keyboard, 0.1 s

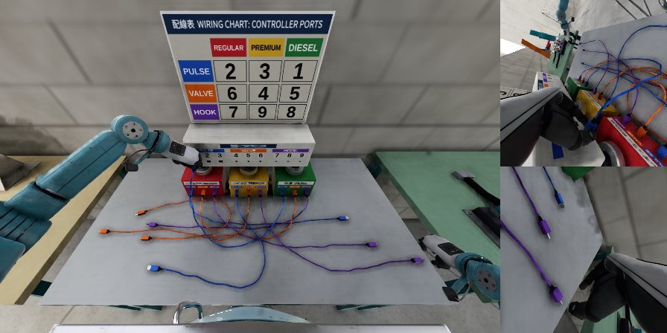R 592 598 171, 42 90 3, -8 0 100, 15, tips 15 26 124, 15 69 125, 7 43 74. L -196 420 408, -2 91 42, -99 -6 9, 2, tips 16 -35 124, 16 -60 125, 7 -45 63. Base. Head 0 46. Camera 664, 0 72 69, 100 0 0

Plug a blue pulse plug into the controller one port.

L> w3 x2
